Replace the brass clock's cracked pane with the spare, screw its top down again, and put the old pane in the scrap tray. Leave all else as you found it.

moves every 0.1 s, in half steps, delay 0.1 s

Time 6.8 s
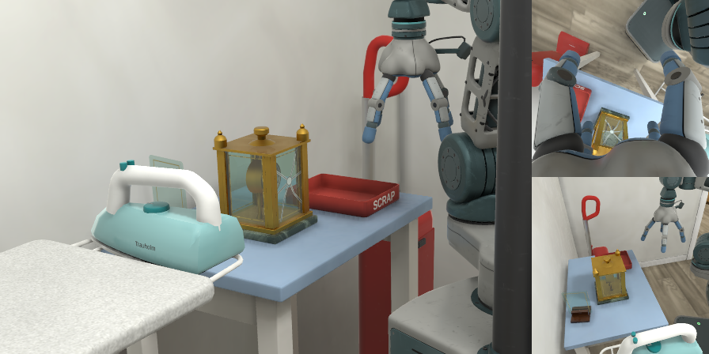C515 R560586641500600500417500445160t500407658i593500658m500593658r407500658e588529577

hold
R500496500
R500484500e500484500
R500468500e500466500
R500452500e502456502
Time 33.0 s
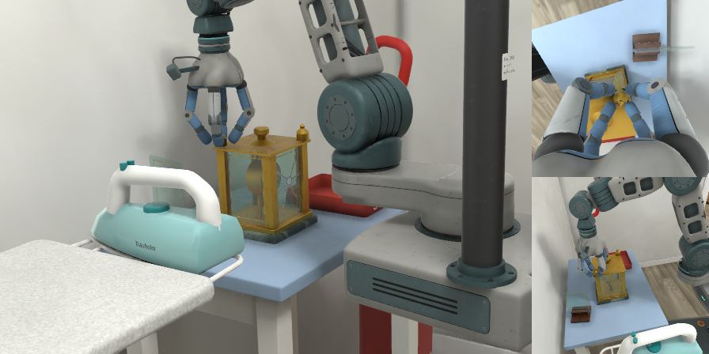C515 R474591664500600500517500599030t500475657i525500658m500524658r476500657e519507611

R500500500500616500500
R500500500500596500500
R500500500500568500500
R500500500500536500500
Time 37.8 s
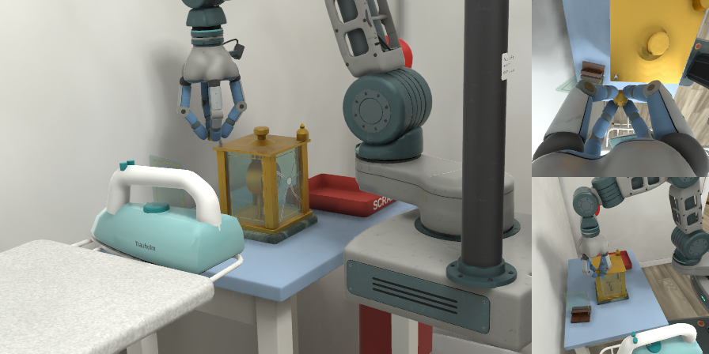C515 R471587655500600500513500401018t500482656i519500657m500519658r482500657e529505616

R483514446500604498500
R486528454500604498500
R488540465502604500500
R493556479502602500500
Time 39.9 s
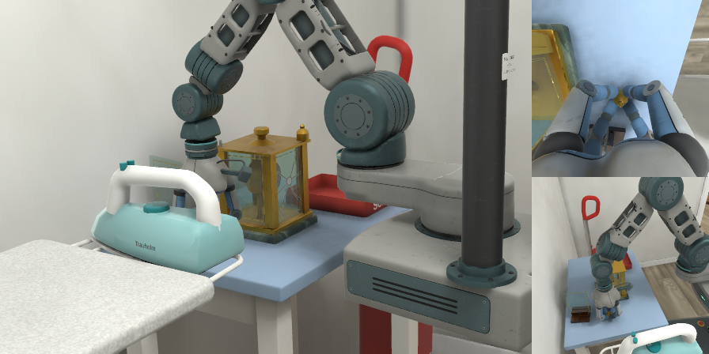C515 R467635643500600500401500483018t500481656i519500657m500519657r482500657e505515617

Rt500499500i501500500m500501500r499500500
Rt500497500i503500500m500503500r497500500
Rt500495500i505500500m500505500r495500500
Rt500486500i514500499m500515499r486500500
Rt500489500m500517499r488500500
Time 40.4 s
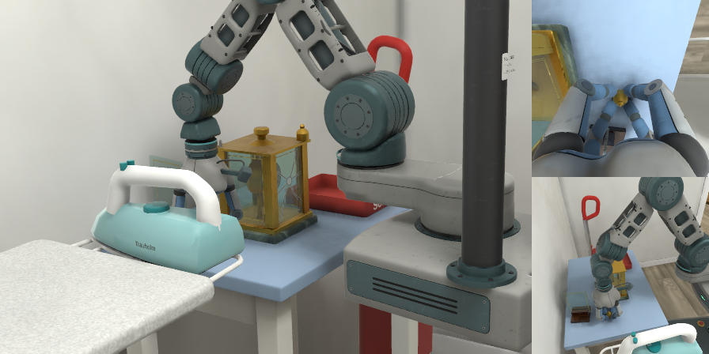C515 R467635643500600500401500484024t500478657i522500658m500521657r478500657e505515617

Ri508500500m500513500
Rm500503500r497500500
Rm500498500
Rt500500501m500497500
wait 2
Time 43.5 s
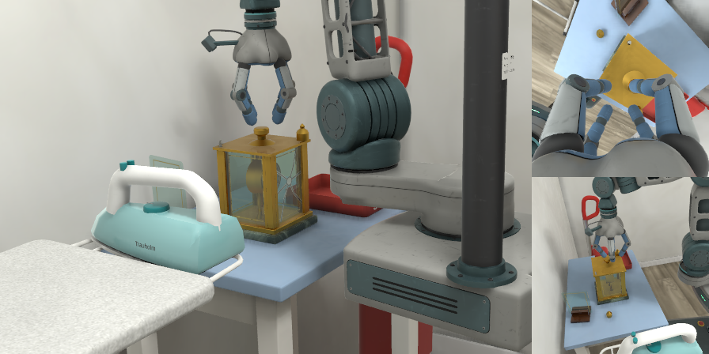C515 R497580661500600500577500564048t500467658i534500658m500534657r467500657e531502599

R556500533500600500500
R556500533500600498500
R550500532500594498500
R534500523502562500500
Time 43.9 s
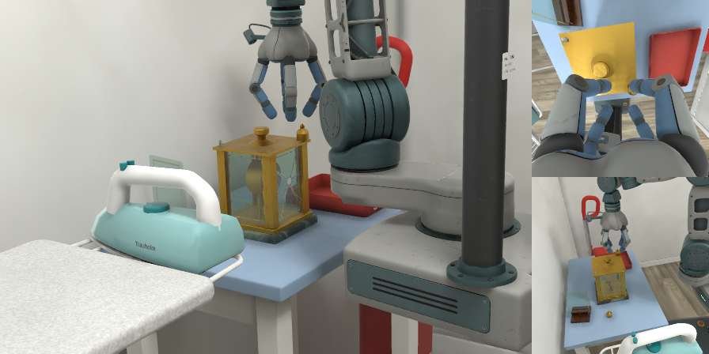C515 R509580668500600500600500495048t500467658i534500658m500534657r467500657e532503601

R516500510502528500500
R504500499500508498500
hold
R500500500500500500500
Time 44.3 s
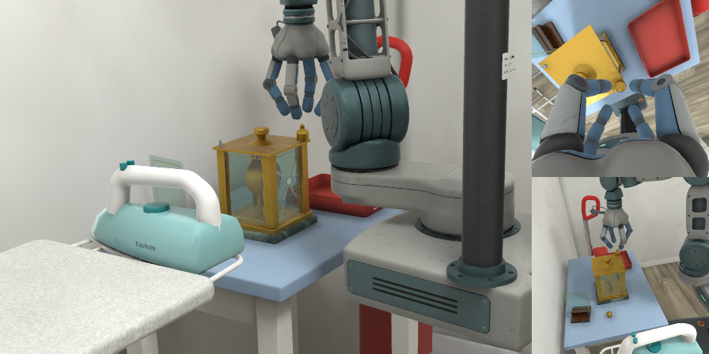C515 R514580671500600500594500466048t500467658i534500658m500534657r467500657e532503602

R500500500
hold
hold
R498524500t500506500i495500500m500496501r504500501
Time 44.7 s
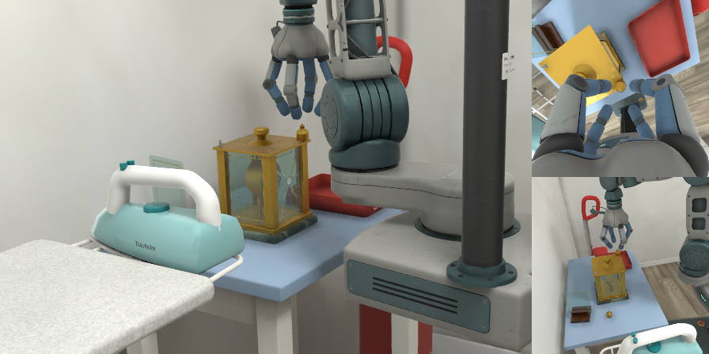C515 R514580671500600500594500466048t500467658i534500658m500534657r467500657e532503602

R498544500
R498546500t500506500i495500500m500496500r505500500
R500534500t500506500i495500500m500494500r506500500
R500524500t500506500i495500500m500494500r506500500
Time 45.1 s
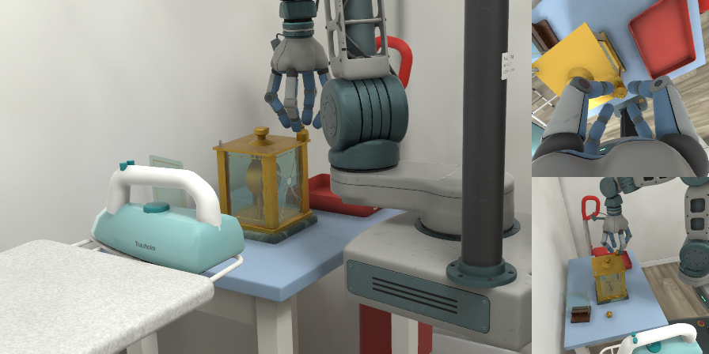C515 R513587671500600500594500466038t500473658i529500658m500530658r470500658e531503604

R500518500t500506500i495500500m500495500r505500500
R500510500500496500500t500506500i495500500m500494500r506500500
R500502500500492500500t500506500i495500500m500494500r506500500
R500500500500490500500t500500499i495500500m500494500r506500500
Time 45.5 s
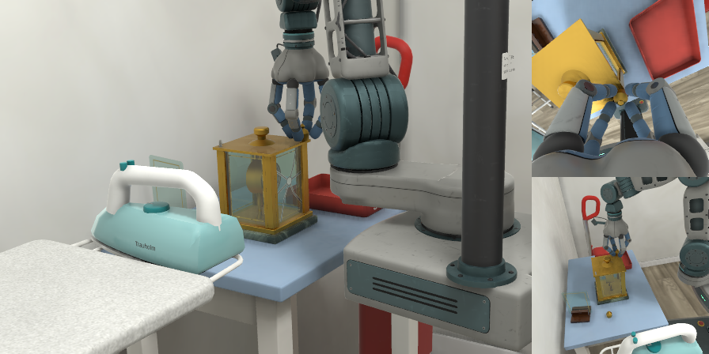C515 R513592671500600500594500467025t500480658i523500658m500524658r477500658e531504605

R502500500500490500500i495500500m500499500r506500500
R502500500500490500500t500506498i496500498m500495498r505500498
R500500500500490500500t500512496i489500494m500488494r511500494
R500500500500488500500t500515494i483500491m500482491r517500490
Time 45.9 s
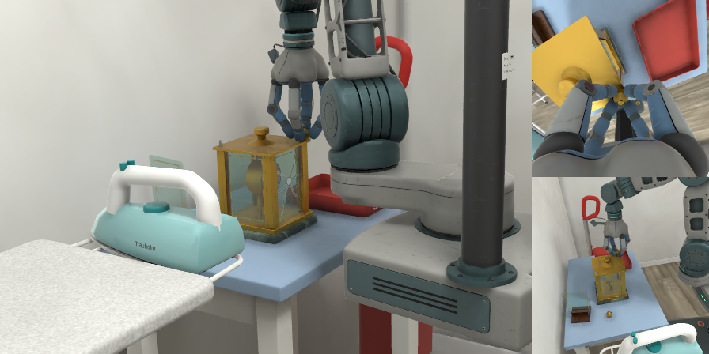C515 R513592671500600500597500474022t500480658i521500658m500521658r481500659e531503605

R500498500500480500500t500514493i482500490m500481490r518500490
R502498500500462500500
R502498500500440500500
R502496500500414500500
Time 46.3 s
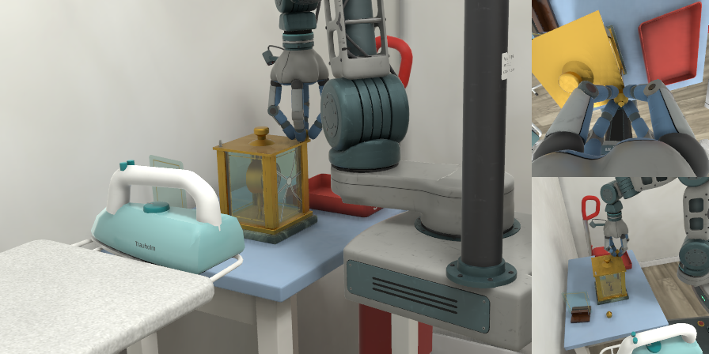C515 R513592671500600500600500490018t500482658i520500657m500520657r482500657e532503605

R500496502500394502500
R500496502500382502500
R500496502500380500500
R500496502500380500500
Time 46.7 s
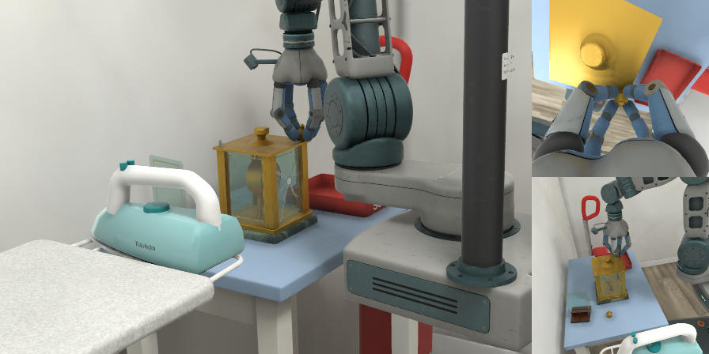C515 R513592671500600500581500559018t500482658i520500657m500520658r482500658e534503606

R500496502498380500500
R498496502500380502500
R498496502500380502500
R498496502500380500500
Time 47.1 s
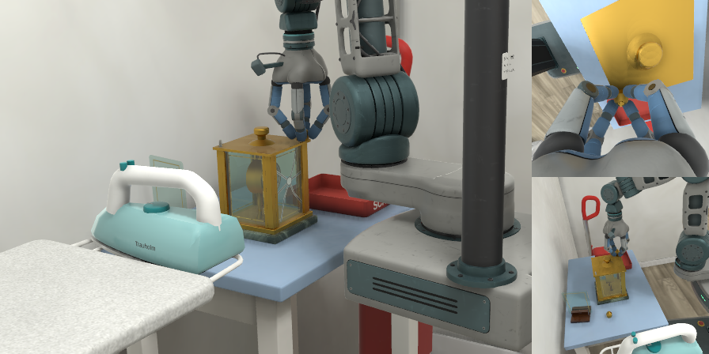C515 R514592671500600500507500600018t500482658i520500657m500520657r482500657e537503607

R496496501500380500500
R496496501500380502500
R496496501498378502500e513500506
R496496499500378500500
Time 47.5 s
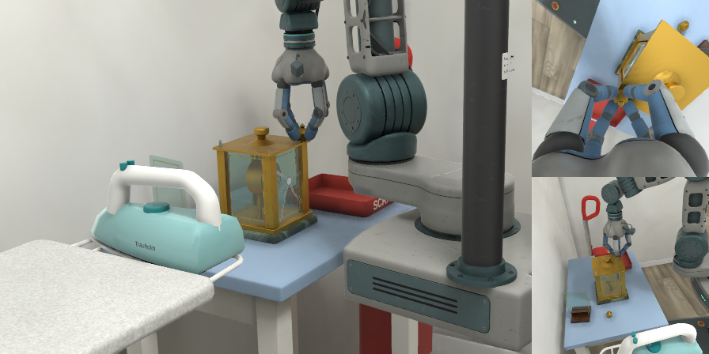C515 R514592671500600500428500569018t500482658i520500657m500520657r482500657e541502609

R496496499500380500500
R498496498500380500500
R498496498498378500500
R498496498498378500500
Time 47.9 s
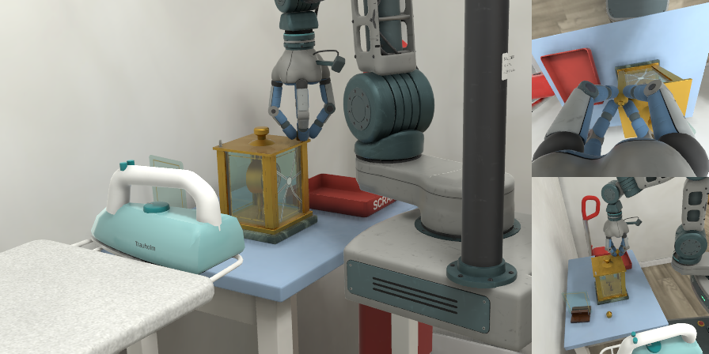C515 R514592671500600500401500489018t500482658i520500657m500520657r482500657e544502610

R497496496500380502500
R497496496500380502500
R497496496498380500500
R500496498498380500500
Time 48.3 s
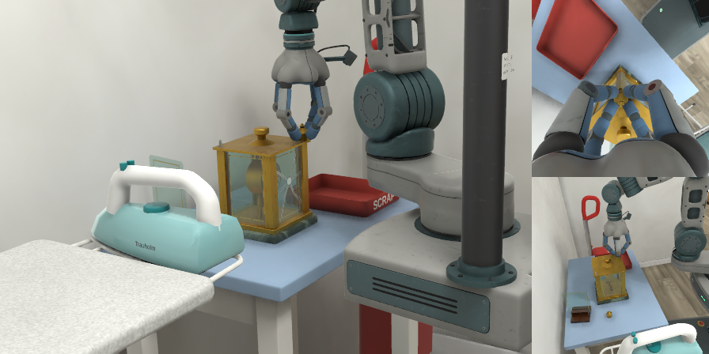C515 R513592671500600501445500416018t500482658i520500657m500520657r482500657e549502613

R500496498500384500500
R502496498500406502500
R502496498500432500500
R502496498500464500500
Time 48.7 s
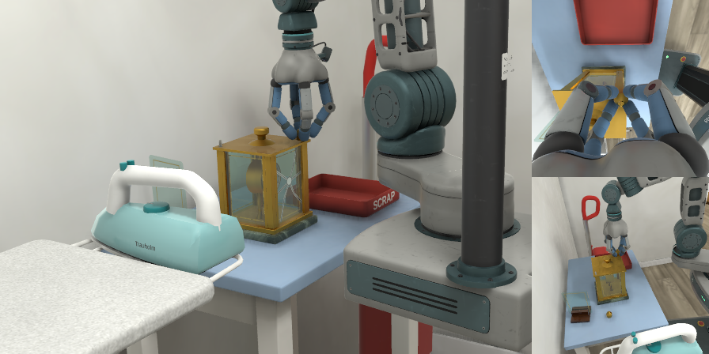C515 R513592671500600500522500402018t500483657i520500657m500520657r482500657e552502616

R502496498500488500500
hold
Rt500512494i483499491r518499490
R500500500500500500500
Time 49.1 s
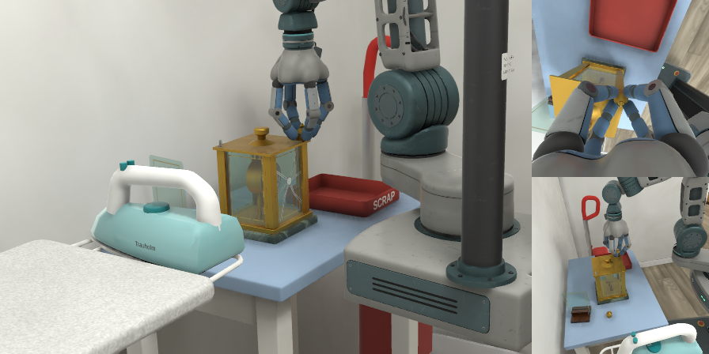C515 R513592671500600501538500408018t500482658i520500657m500520657r482500657e553502616

hold
R502498500
hold
R500500500500500500500
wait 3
Rt500511495i484499492r517499491
R502498500500504500500t500505498i492500496m500491496r508500496
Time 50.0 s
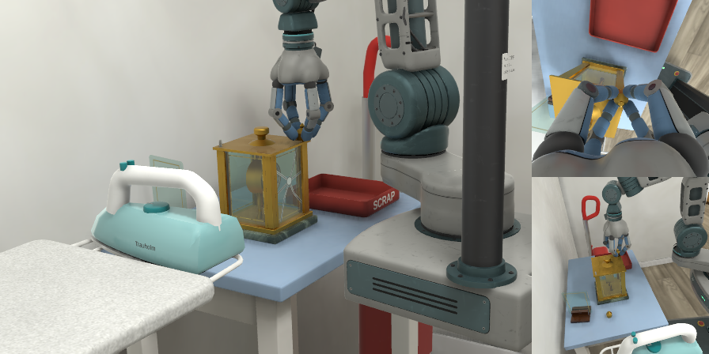C515 R513592671500600501538501408018t500483657i520500657m500520657r482500657e553502616

R502496500500512500500t500499500i501500500m500501500r499500500
R502496498498526500500t500498500i502500500m500502500r498500500
R502496498500544500500t500496500i504500500m500504500r496500500
R502498500500576500500t500494499i505500499m500505499r495500499
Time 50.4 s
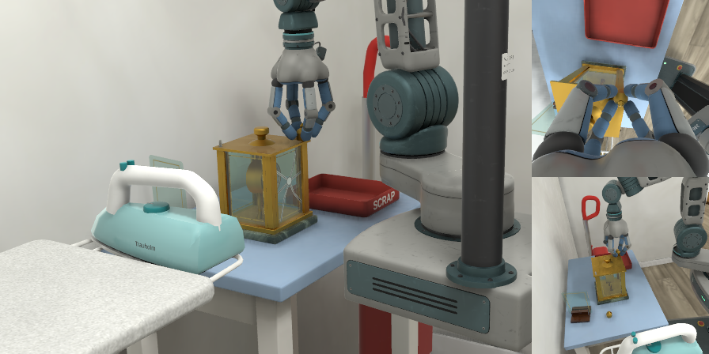C515 R513591671500600500525500403023t500479658i522500657m500522658r479500658e553502616

R500500500500604500500i504500500m500503500r495500499
R500500500500618498500i501500500r497500500
R498500500500620498500t500499500
R498500500500620500500t500501500
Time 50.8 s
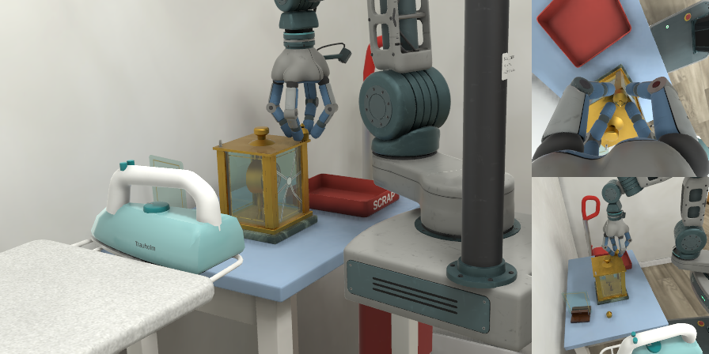C515 R514591671500600500452500412032t500474657i526500657m500525657r475500657e550502614

R500500500502622500500r501500500
R500500500500622498500r501500500
R500500498500620498500
R500500500500620500500
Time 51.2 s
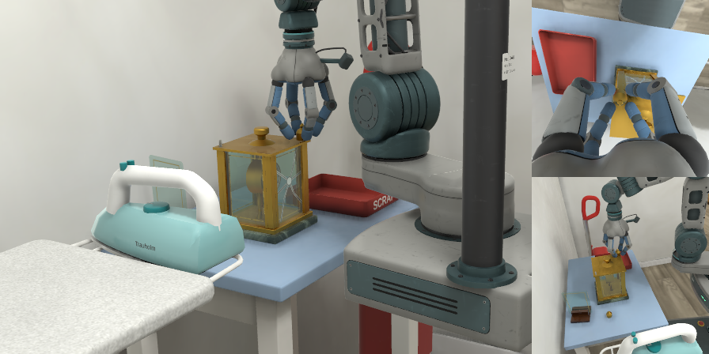C515 R513591671500600500402500481031t500475657i525500657m500525658r475500657e546502611

R500498500502620500500
R500500500500620500500
R500500500500622500500
R500500502500622498500
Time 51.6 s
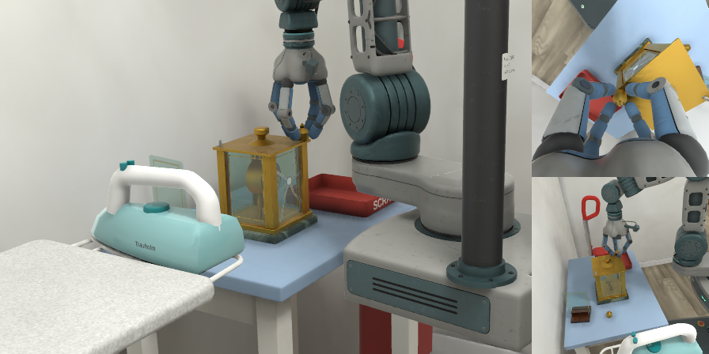C515 R513591671500600500423500564031t500475657i525500657m500525658r475500657e542502609

R500500500500620498500
R500500500500620500500
R500498500502620500500
R500500500502620500500
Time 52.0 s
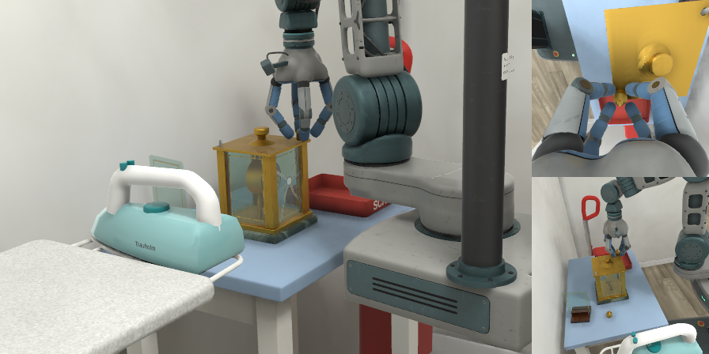C515 R513591671500600500501500600031t500475657i525500657m500525658r475500657e538503608

R500502500500622500500
R500500500500622500500
R500498500500616500500
R500500498500594498500
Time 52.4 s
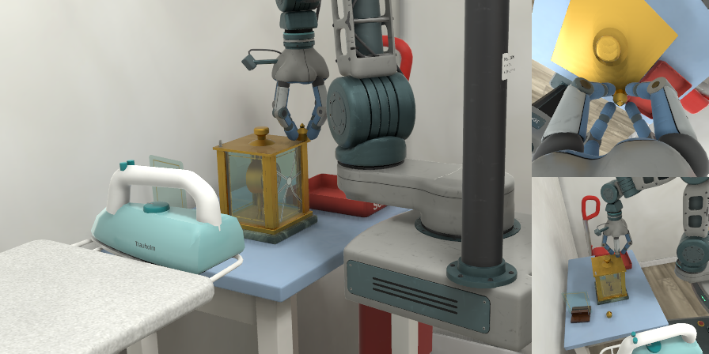C515 R513591671500600500578500562031t500475657i525500657m500525658r475500657e535503606

R500500500500568498500
R500500500500536500500
hold
hold
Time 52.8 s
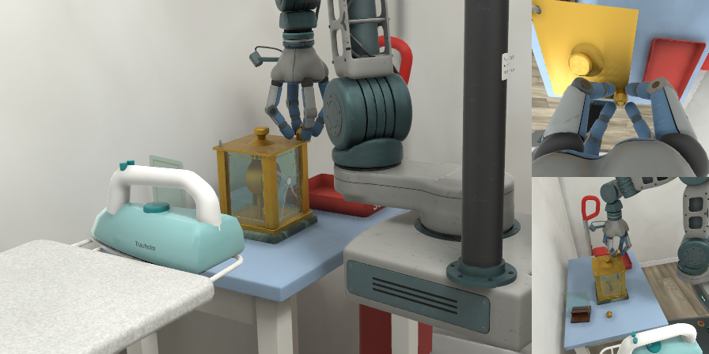C515 R513591671500600500597500525031t500475657i525500657m500525657r475500657e533503606

hold
R500500500502496500500t500504500i496500500m500495500r505500500
R500500500500492500500
R500500500500490500500t500504500i496500500m500495500r505500500
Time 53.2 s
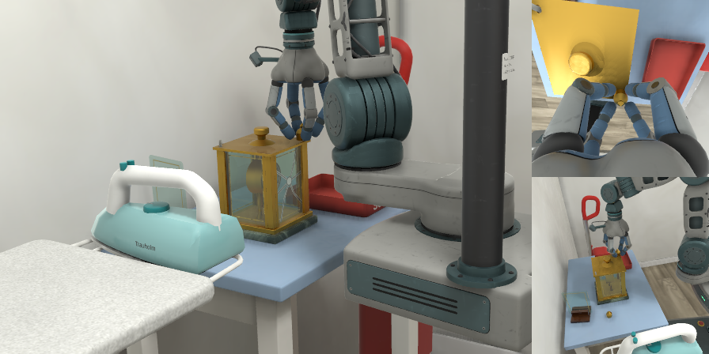C515 R513591671500600500596500527027t500477657i523500657m500523658r477500657e533503605

R500500502500490500500t500504500i496500500r505500500
R500500500500488500500t500504500i496500500m500500499r501500500
R500500500500480500500t500502499i497500499m500495498r504500498
R500500500500462500500t500506497i490500495m500487494r511500494
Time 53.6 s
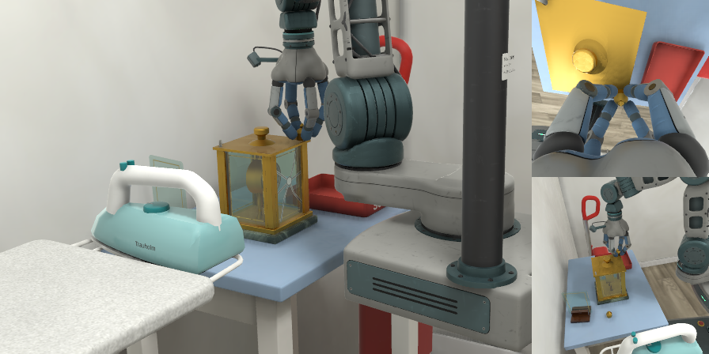C515 R513591671500600500594500535022t500481658i521500658m500522658r480500658e533503606

R500500500500440500500t500509495i485500492m500482491r517500491
R500498500500414500500t500509495i485500492m500482491
R500498500500396500500t500510495i484500492m500481491r518500491
R500498502500386500500t500509495
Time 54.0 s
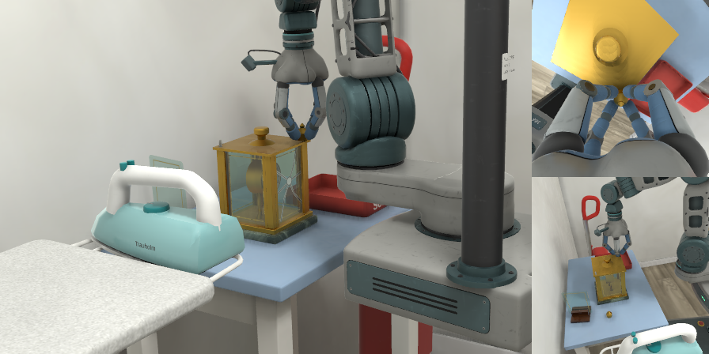C515 R513592671500600500565500576019t500482656i519500657m500520657r481500657e534503606

R500496502498384502500
R500496502498384502500i484500491m500482491
R500498500500384500500
R498496500500384500500
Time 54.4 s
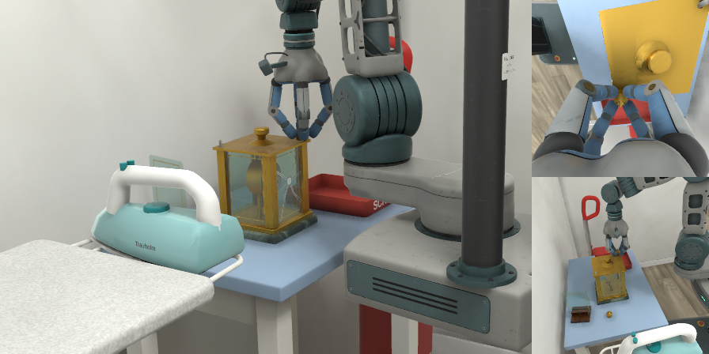C515 R514592671500600500486500599019t500481656i519500657m500520657r481500657e538503607

R498496500500384500500
R498498500498382500500e511500506
R498496500498382500500
R498496500498384500500
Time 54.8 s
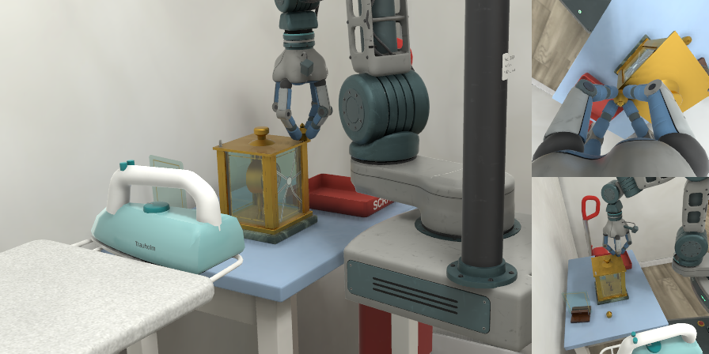C515 R514592671500600500416500555019t500481656i519500657m500519657r481500657e541502609

R498496500500384502500
R498496500500384502500
R500496500500384500500
R500498498500384500500
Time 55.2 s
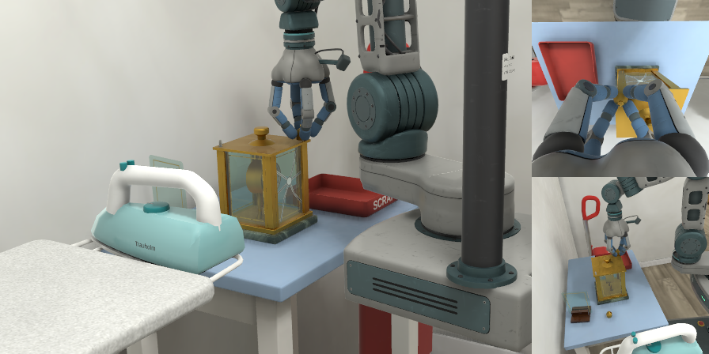C515 R514591671500600500404500473019t500481656i519500657m500519657r481500657e545502611

R500496498498384500500
R500496498498384500500
R500498498500384500500
R500496498500384502500
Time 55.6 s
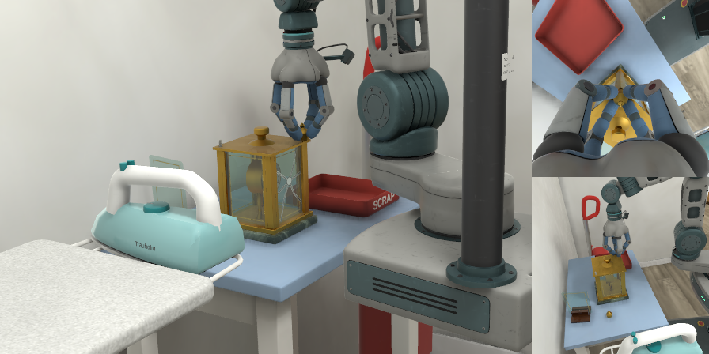C515 R513591671500600500456500410019t500481656i519500657m500519657r481500657e549502614

R500496498498388500500
R500496498500408500500
R500496498500432500500
R502496498500464500500
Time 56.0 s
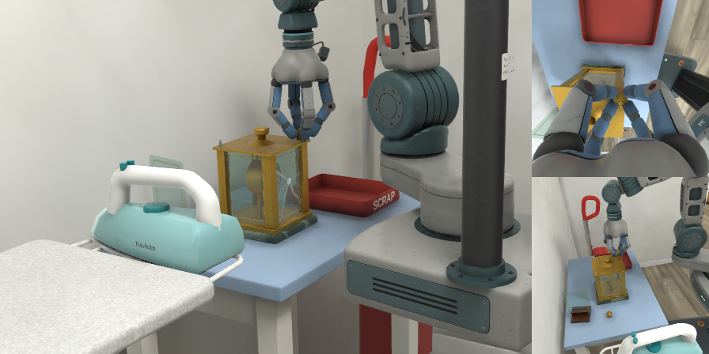C515 R513591671500600500528500404019t500481656i519500657m500519657r481500657e553502616

R500498500500488500500
Rt500507496i486500493m499485492r515500492
Rt500506497i488500494m499487493r513500493
Rt500506498i489500495m499488494r512500494
Rm499487494
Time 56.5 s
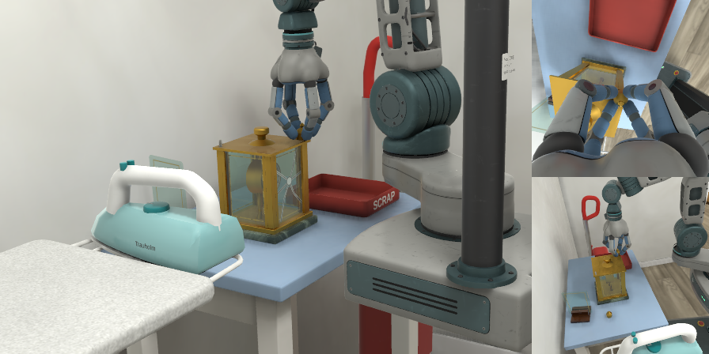C515 R513591671500600500538500407020t500481657i520500657m500520657r481500657e554502616

R502496498t500506498m499487494
R502494498
hold
Rt500507496i487500493m499486493r514500493
Rt500509496i485500492m499484492r516500492
Rt500510495i483500491m499482491r517500491
R500498498m499482491
Rm499482491
Rm499482491
hold
R500500500
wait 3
R502496498500504500500t500506497i488500494m499487494r512500494
R502494498500510500500t500502499i497500498m500496498r504500498
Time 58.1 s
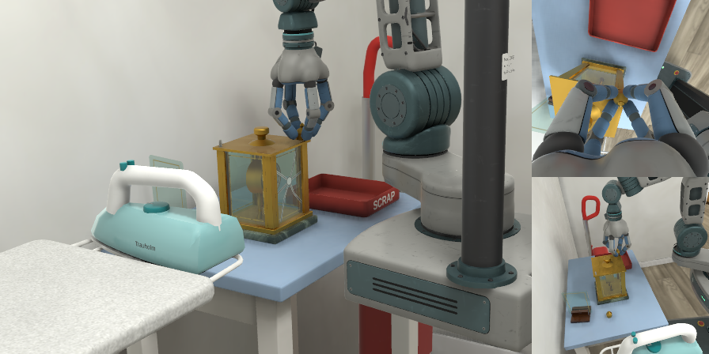C515 R513592671500600500538500407019t500482656i519500657m500520657r481500657e554502616

R502494498500524500500t500499500i501500500m500501500r499500500
R500496498500544500500t500497500i503500500m500503500r497500500
R500496498500576500500i503500500m500503500
R500498500500604500500
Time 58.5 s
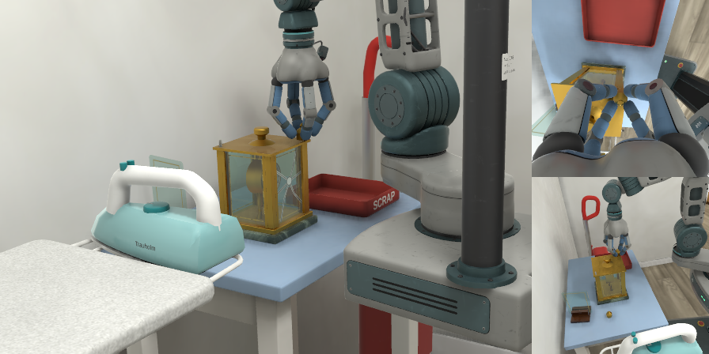C515 R513591671500600500520500402023t500479657i522500657m500521657r479500657e553502616

R500500500500618500500i501500500r499500500
R500500500500622500500
R500500500500622498500t500499500m500501500r498500500
R500500500500620498500
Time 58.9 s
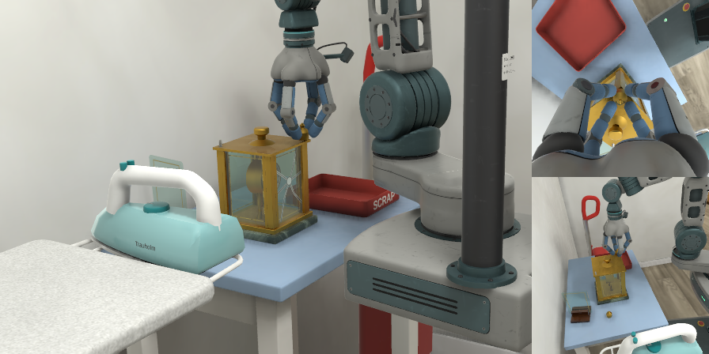C515 R513591671499600500443500418027t500478657i523500657m500523657r478500657e550502613

R500500500500620498500i501500500m500501500
R500500500502620500500t500499501
R500500500502620500500t500498501
R500500500500622500500r499500501
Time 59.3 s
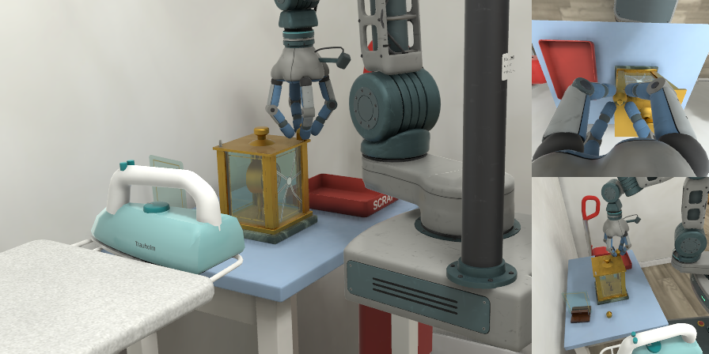C515 R513591671500600500400500492029t500477657i524500657m500524658r476500657e546502611

R500500500500622500500r499500500
R500500500500620498500r499500500
R500498500500620498500i501500501
R500500500500620500500
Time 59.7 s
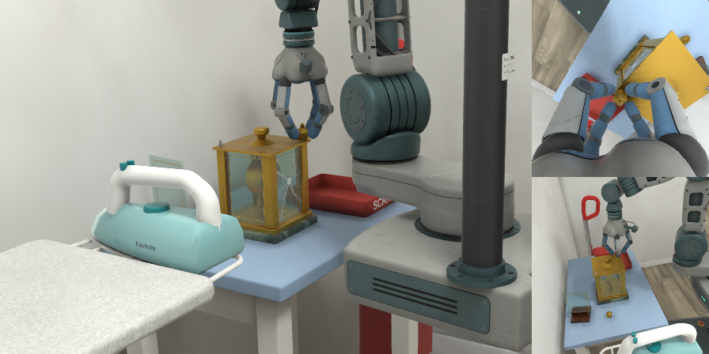C515 R513591671500600500431500572030t500475657i524500657m500525658r475500657e541502609

R500500500500620500500
R500500500502622500500
R500500502502622500500
R500500500500620500500
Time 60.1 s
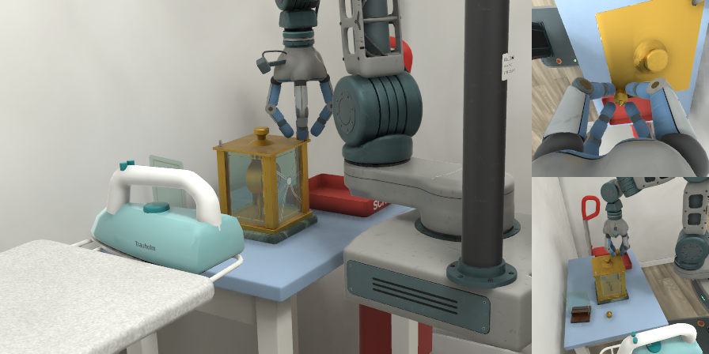C515 R513591671500600500512500599030t500475657i525500658m500525658r475500657e538503607

R500500500500620500500
R500500500500616498500
R500498500500596498500
R500500500500568500500
